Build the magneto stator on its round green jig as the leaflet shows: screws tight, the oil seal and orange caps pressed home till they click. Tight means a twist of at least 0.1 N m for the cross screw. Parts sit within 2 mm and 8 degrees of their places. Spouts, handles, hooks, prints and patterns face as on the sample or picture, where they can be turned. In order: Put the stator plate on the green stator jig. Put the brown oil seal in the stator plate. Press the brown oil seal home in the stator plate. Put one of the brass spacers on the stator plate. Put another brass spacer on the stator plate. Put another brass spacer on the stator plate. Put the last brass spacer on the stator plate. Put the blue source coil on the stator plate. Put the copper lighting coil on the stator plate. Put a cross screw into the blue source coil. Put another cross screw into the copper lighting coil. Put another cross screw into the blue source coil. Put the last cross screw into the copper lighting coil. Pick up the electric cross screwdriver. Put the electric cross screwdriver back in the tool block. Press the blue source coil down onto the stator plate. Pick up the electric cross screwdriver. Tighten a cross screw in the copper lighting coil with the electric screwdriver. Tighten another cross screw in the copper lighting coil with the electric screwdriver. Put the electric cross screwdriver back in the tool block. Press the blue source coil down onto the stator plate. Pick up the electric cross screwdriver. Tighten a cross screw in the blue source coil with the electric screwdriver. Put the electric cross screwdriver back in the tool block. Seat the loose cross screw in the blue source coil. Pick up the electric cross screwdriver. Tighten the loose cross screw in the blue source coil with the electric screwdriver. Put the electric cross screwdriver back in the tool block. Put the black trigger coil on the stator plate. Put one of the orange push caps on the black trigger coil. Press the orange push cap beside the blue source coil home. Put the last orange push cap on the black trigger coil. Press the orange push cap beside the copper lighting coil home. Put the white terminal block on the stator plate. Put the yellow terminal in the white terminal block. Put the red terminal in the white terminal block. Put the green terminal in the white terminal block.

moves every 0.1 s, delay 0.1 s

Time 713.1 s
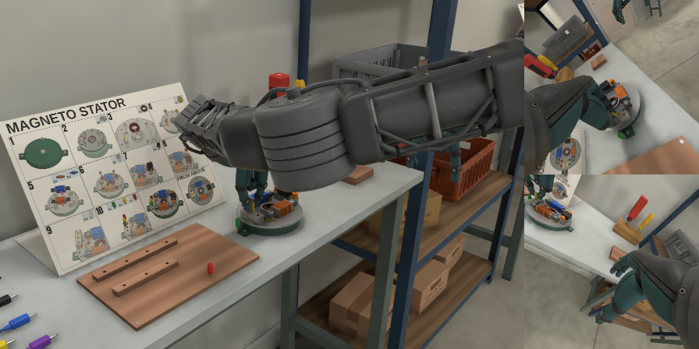C525 R588606492500600500438500578086t515496625i524597625m506598625r490540566e666539537 L492617476503600502432503427000t515463625i516443625m506456571r490459563e509550382

L500503500i505525488r500500497
L500505500t503473487i505526487m500500497r500500497
L500505500t503477490i505523489m500500497r500499497
L500505500t502485494i503515494m500500497
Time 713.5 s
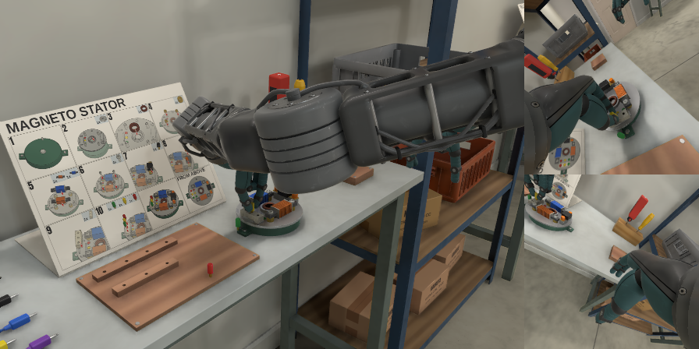C525 R588606492500600500438500578086t515496625i524597625m506598625r490540566e666539537 L492618476503600503432504427000t516461624i516443625m506456567r490459559e509550382

L500505500t501489496i502512496m500500497r500499498
L500506500t501487495i502513495
L501507500t501483494i502516494m500499498r500499499
L501507500t502480493i503518493
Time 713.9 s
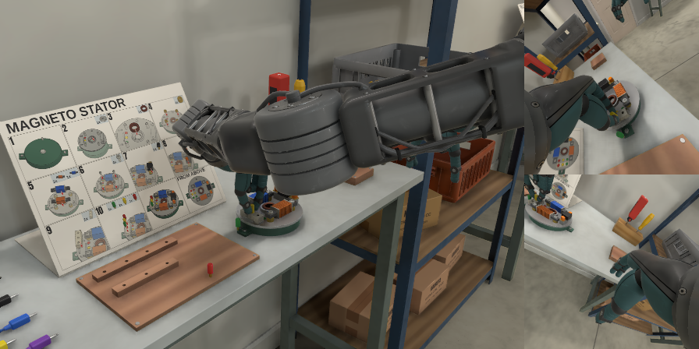C525 R587606492500600500438500578086t515496625i524597625m506598625r490540566e666538537 L492619476503600503432504427000t516463624i516443625m506456564r490458557e509551383

Lt502478491i504521491
L500503500t503475489i505523489
L501500499t503472488i505525488
hold
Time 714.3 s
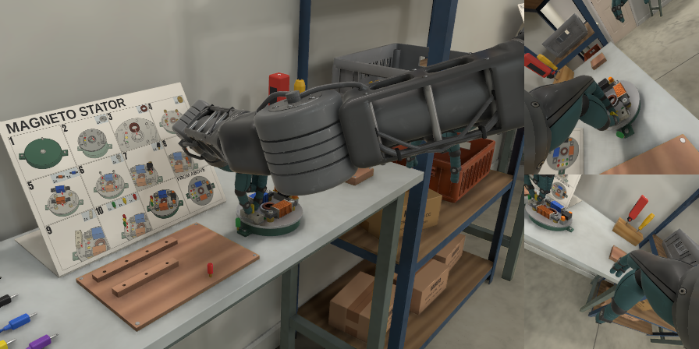C525 R588606492500600500438500578086t515496625i524597625m506598625r490540566e666539537 L492619476503600503432504427000t516462624i516444625m506455563r490457556e509551382

L500500500t503473488
hold
hold
Lt501486495i502514495
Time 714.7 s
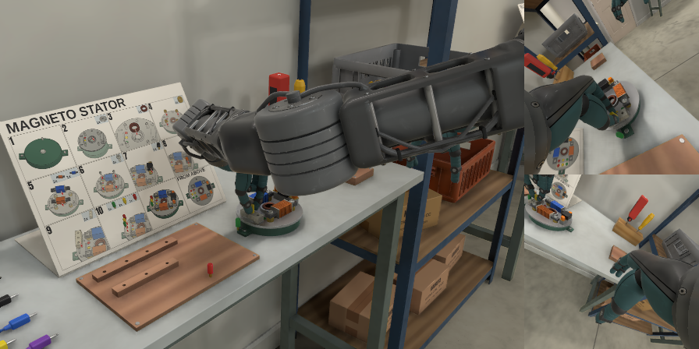C525 R588606492500600500438500578086t515496625i524597625m506598625r490540566e666539537 L492619476503600503432504427000t516462624i516443625m506455563r490457556e509551382

Lt501500500i500501500
Lt500502500i500498500
Lt500504500i500496500
L500501500t500507500i500493500m500500502r500501502
Lt500508500i499493500m500499504r500501505
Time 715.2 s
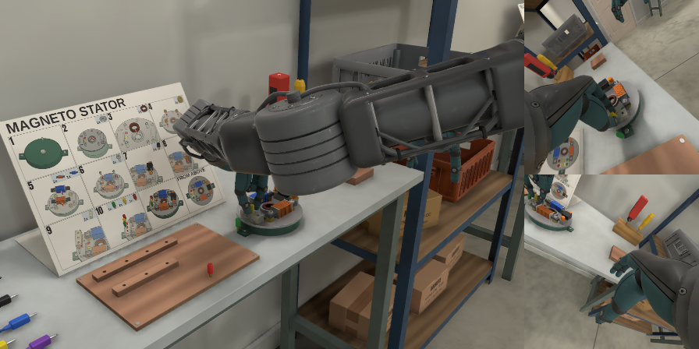C525 R588606492500600500438500578086t515496625i524597625m506598625r490540566e666539537 L492619476503600503432504427005t516467624i516439625m506455563r490458557e509551382

Lt499505500i499497500m500500505r500502506
Lm500502508r500502506
Lm500502506r500501505
hold
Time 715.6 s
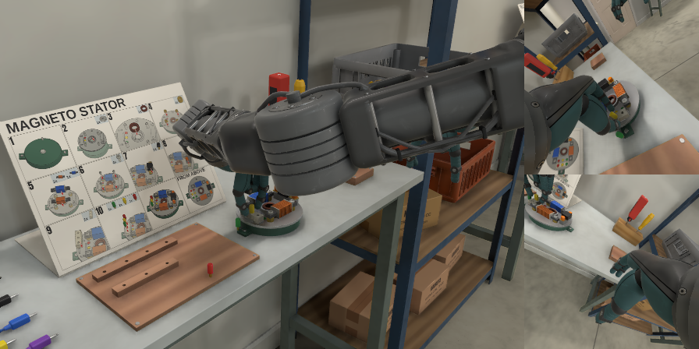C525 R588606492500600500438500578086t515496625i524597625m506598625r490540566e666539537 L492619476503600503432504427011t515472624i515435625m506457571r490460564e509551382

L500494500m500500502
L499484499m500500502
L496479491500503500500
L491482477500508500500
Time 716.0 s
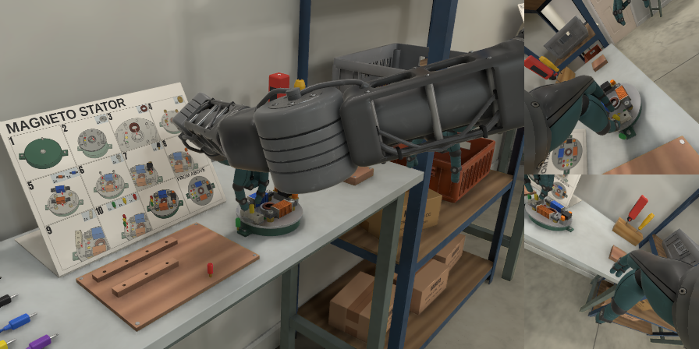C525 R588606492500600500438500578086t515496625i524597625m506598625r490540566e666539537 L491613475503600503431504428011t515472624i515435625m506457574r490460566e508549381

L486488465500513500500
L483495458499515501500e498490485
L483499456499516501500
L483500455500516500500
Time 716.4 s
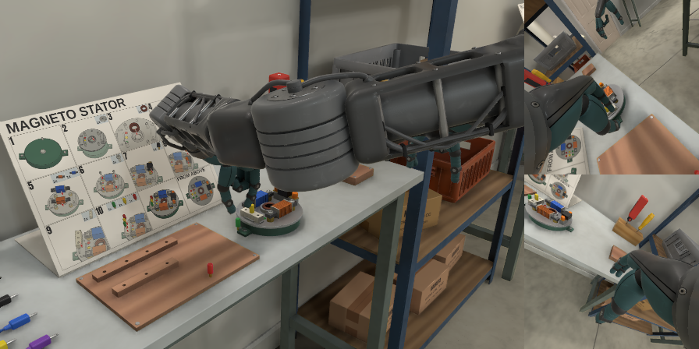C525 R588606492500600500438500578086t515496625i524597625m506598625r490540566e666539537 L485610458501600502417502444011t515472624i515435625m506457574r490460566e508545374

L483500454500516500500
L483500454499516501500
L483504458499515501500
L486511464499513501500
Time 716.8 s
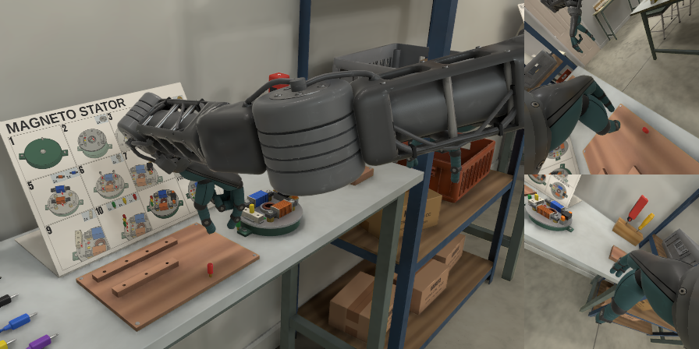C525 R588606492500600500438500578086t515496625i524597625m506598625r490540566e666539537 L477611439501600502406501465011t515472624i515435625m506457574r490460566e508544368

L490517474499510501500
L495521486
L499517496
L500508500
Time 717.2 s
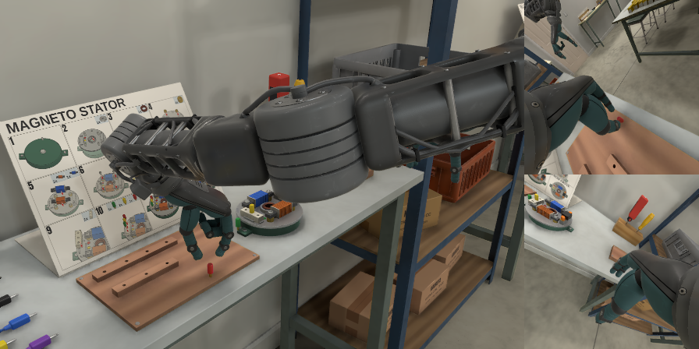C525 R588606492500600500438500578086t515496625i524597625m506598625r490540566e666539537 L475618432500600502404500473011t515472624i515435625m506457574r490460566e509546368

L500502500500500500500
hold
hold
hold
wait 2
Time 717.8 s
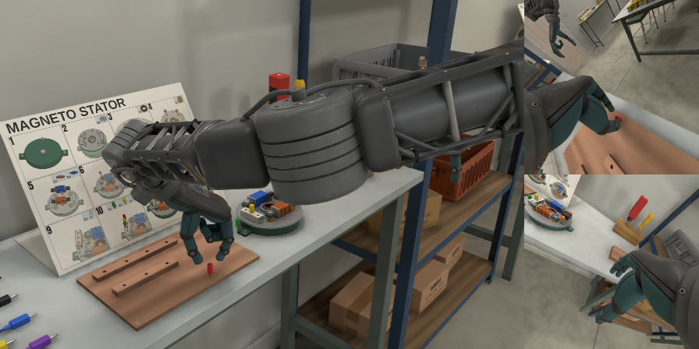C525 R588606492500600500438500578086t515496625i524597625m506598625r490540566e666539537 L475619432500600502404500473011t515472624i515435625m506457574r490460566e509546369

L500505501
L500510501
L501512501
L500510500
L500506500
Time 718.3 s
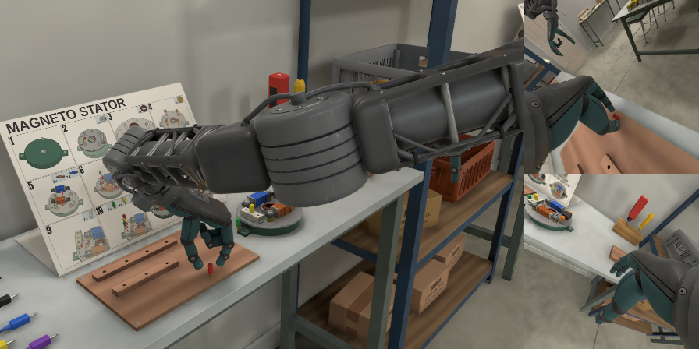C525 R588606492500600500438500578086t515496625i524597625m506598625r490540566e666539537 L475623432500600502404500473011t515472624i515435625m506457574r490460566e509548370

hold
hold
hold
Lt500495500i500505500
hold
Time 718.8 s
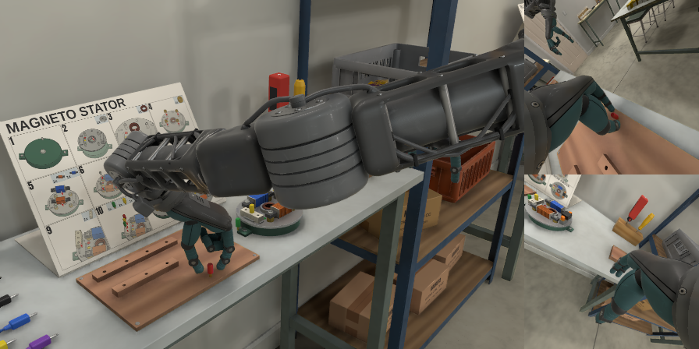C525 R588606492500600500438500578086t515496625i524597625m506598625r490540566e666539537 L475624432500600502404500473010t515472624i515436625m506457574r490460566e509548370

Lt500495500i500505500
Lt500496500i501505500
Lt500496500i501505500
Lt500496500i501506500
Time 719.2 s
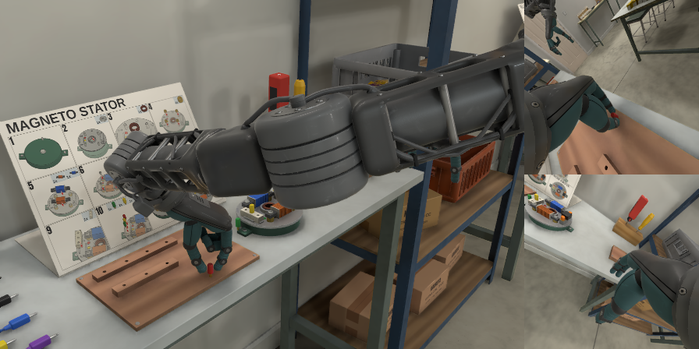C525 R588606492500600500438500578086t515496625i524597625m506598625r490540566e666539537 L475624432500600502404500473001t515466624i516442626m506457574r490460566e509548370

Lt500498499i500503499
Lt500497499m500500498r500500499
Lr500500498
Lt501497499m500500497
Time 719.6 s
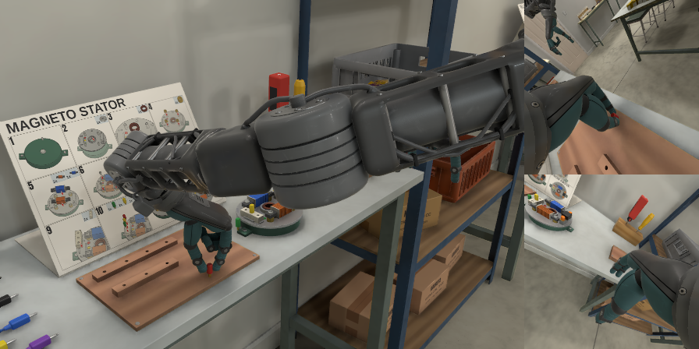C525 R588606492500600500438500578086t515496625i524597625m506598625r490540566e666539537 L475624432500600502404500473000t515465624i516443626m506457573r490460565e509548370

Lr500500498
hold
hold
L500489501e498492498
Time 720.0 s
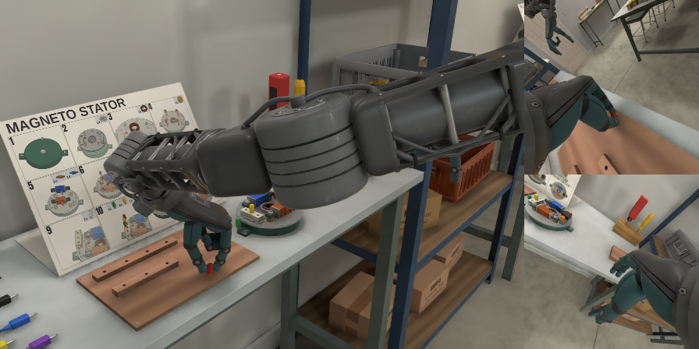C525 R588606492500600500438500578086t515496625i524597625m506598625r490540566e666539537 L475624432500600502404500473000t515465624i516443626m506457571r490460563e509548370

L501476503
L501468509500499500500
L504469517500497500500
L509476530500494500500
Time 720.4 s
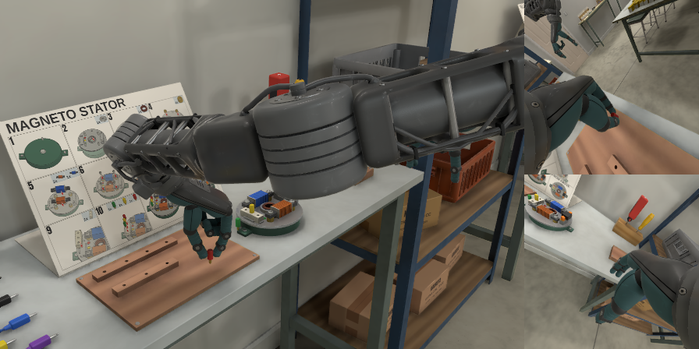C525 R588606492500600500438500578086t515496625i524597625m506598625r490540566e666539537 L475614435500600502404500472000t515465624i516443626m506457571r490460563e508544369

L513485541500492500500
L515494548500491499500
L515498551500491500500
L515499551500491500500e499503530
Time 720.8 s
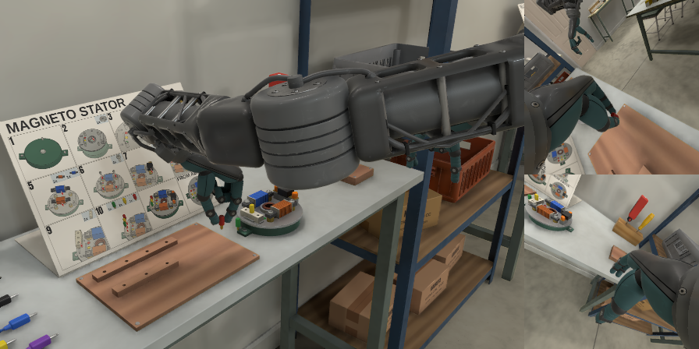C525 R588606492500600500438500578086t515496625i524597625m506598625r490540566e666539537 L481608452501600501408501461000t515465624i516443626m506457571r490460563e508545378

L515500550500491500500e501503529
L515503548500491500500e502504530
L514507544500491500500
L509513530
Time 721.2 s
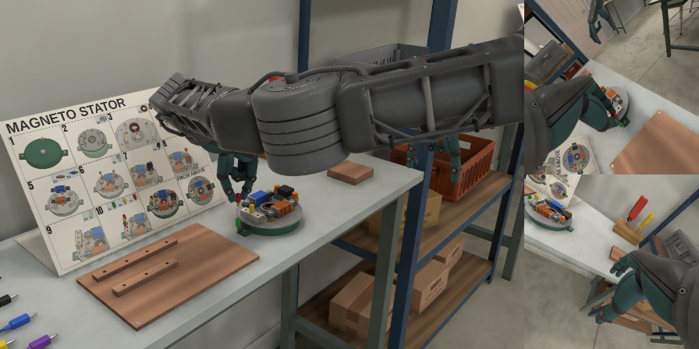C525 R588606492500600500438500578086t515496625i524597625m506598625r490540566e666539537 L487609473501600501414501449000t515465624i516443626m506457571r490460563e509547391

L504518514501498501500
L501514503501499501500
hold
hold
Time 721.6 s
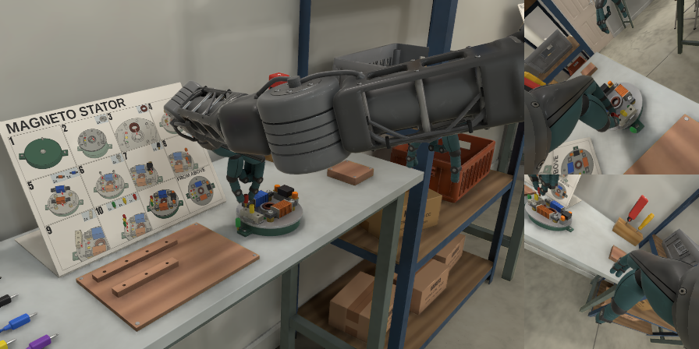C525 R588606492500600500438500578086t515496625i524597625m506598625r490540566e666539537 L489615479500600501416501446000t515465624i516443626m506457571r490460563e510550394

L499500500500500500500
L500500500
hold
hold
hold
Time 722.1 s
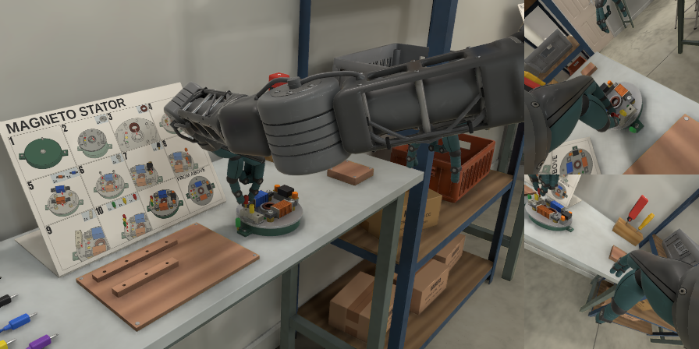C525 R588606492500600500438500578086t515496625i524597625m506598625r490540566e666539537 L489615479500600501416501446000t515465624i516443626m506457571r490460563e510550394

hold
L499501501499500499500
L499502501499500498500
L500503501
L500504500
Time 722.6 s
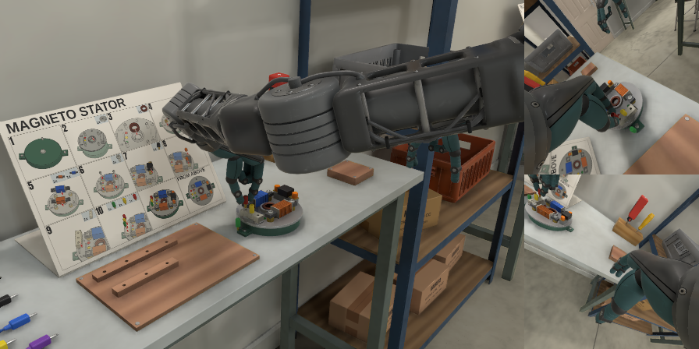C525 R588606492500600500438500578086t515496625i524597625m506598625r490540566e666539537 L489615480502600500416502446000t515465624i516443626m506457571r490460563e510550396

L500504500
L500504500
hold
L500501500
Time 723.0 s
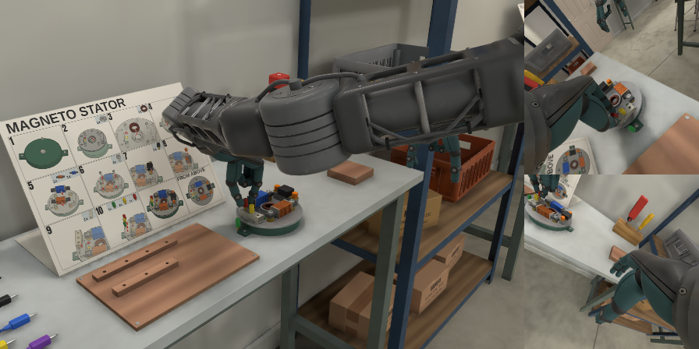C525 R588606492500600500438500578086t515496625i524597625m506598625r490540566e666539537 L489617480502600500416502446000t515465624i516443626m506457571r490460563e510551396

hold
hold
Lt500492498i502509497m500500499
Lt501482494i503518493m500500498r500499498
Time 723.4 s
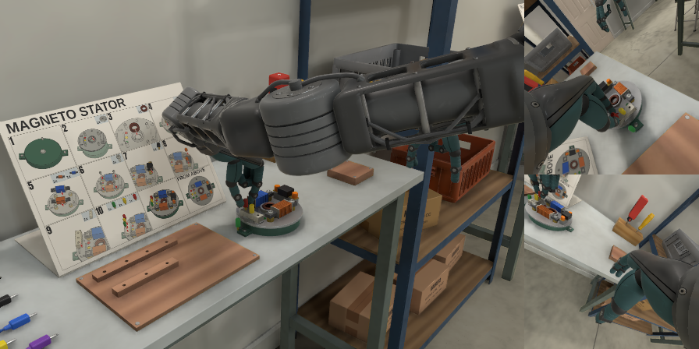C525 R588606492500600500438500578086t515496625i524597625m506598625r490540566e666539537 L489617480502600500416502446000t515465624i516443625m506457571r490460563e510551396

L500502500t502473489i505527487m500500497r500500497
L500504500t503474488m500500497r500500497
L500505500t504473488i505527486m500500497r500499497
L500505499m500500497r500499497
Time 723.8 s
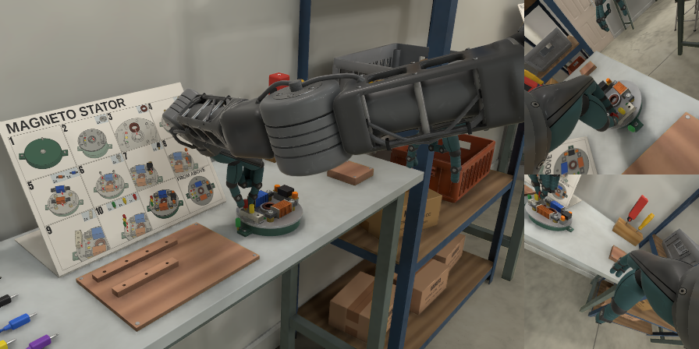C525 R588606492500600500438500578086t515496625i524597625m506598625r490540566e666539537 L489618480502600500416502446000t513463624i517445625m507456567r490459559e511551397

L500505499m500500497
L500505499r500499498
L500506500t506474489m500499498
L500507500500500501500
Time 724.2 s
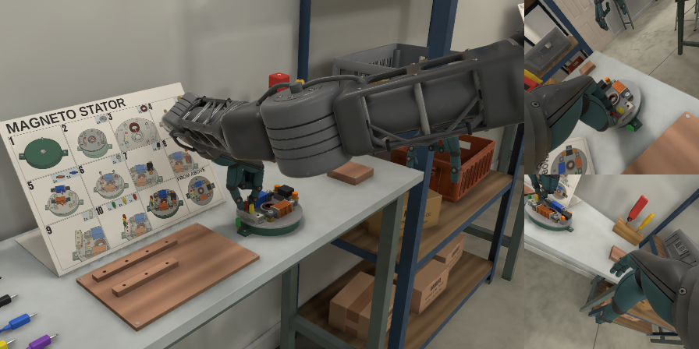C525 R587606492500600500438500578086t515496625i524597625m506598625r490540566e666539537 L489619480502600500416502446000t513463624i517445625m507456564r490458556e511552397

L500507499
hold
L500504499t506474489i504526487
L500500499
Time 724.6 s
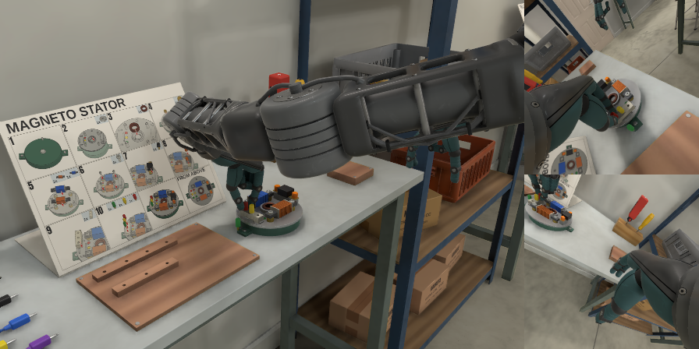C525 R587606492500600500438500578086t515496625i524597625m506598625r490540566e666539537 L489619480502600501416502446000t513463624i517445625m507455563r490457556e511552396

hold
Lt507474489m500499499r500499499
hold
hold
Lt504486495i502514494
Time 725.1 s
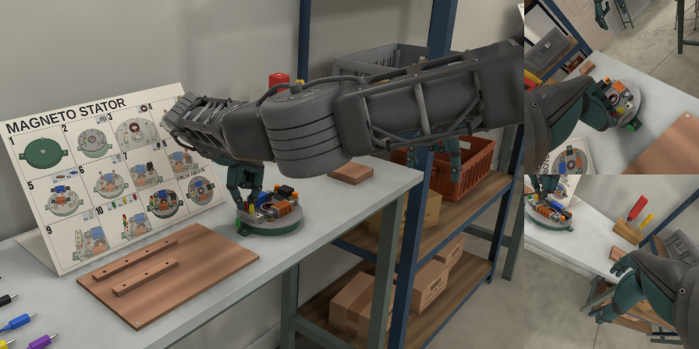C525 R588606492500600500438500578086t515496625i524597625m506598625r490540566e666539537 L489619480501600500416501446000t513463624i517445625m507454563r490457555e511552396

Lt499500500i500501500m500501501r500501501
Lt500502500i500498500
Lt500504500i500496500
Lt501507500i499492500m500500502r500501502
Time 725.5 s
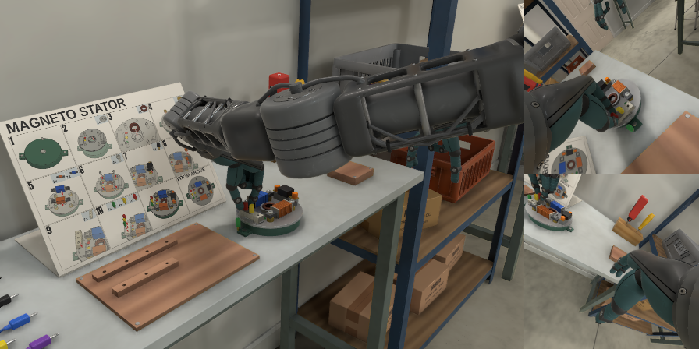C525 R588606492500600500438500578086t515496625i524597625m506598625r490540566e666539537 L489619480501600500416501446001t513465624i516443626m507455563r490457556e511552396

Lt502507500i499492499m500501505r500501505
Lt501504500i499495500m500501504r500502506
Lt501501500m500502505r500502506
Lm500502504r500501505
